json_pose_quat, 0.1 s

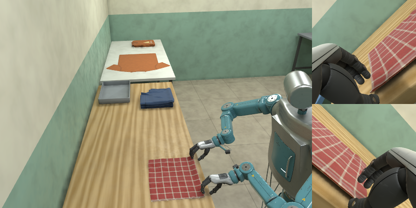R 569 -158 36, 45 0 -89, 89 -1 45, 32, tips 15 23 124, 21 70 126, 4 70 126. L 570 100 34, 45 0 -89, -89 1 -45, 31, tips 15 -24 124, 21 -70 125, 4 -70 125. Base. Camera 890 1010 1018, -7 -88 -46, -100 9 -2
{"right": {"position": [0.569, -0.158, 0.036], "rotation": [0.164, 0.691, 0.685, 0.166], "gripper": 0.032, "thumb": [0.015, 0.023, 0.124], "index": [0.021, 0.070, 0.126], "middle": [0.004, 0.070, 0.126]}, "left": {"position": [0.570, 0.100, 0.034], "rotation": [0.164, -0.684, 0.692, -0.164], "gripper": 0.031, "thumb": [0.015, -0.024, 0.124], "index": [0.021, -0.070, 0.125], "middle": [0.004, -0.070, 0.125]}, "base": [0.000, 0.000, 0.000]}

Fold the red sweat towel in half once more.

{"right": {"position": [0.565, -0.158, 0.046], "rotation": [0.145, 0.695, 0.690, 0.144], "index": [0.021, 0.071, 0.126], "middle": [0.004, 0.070, 0.125]}, "left": {"position": [0.566, 0.100, 0.044], "rotation": [0.144, -0.689, 0.696, -0.144], "index": [0.021, -0.071, 0.125]}}
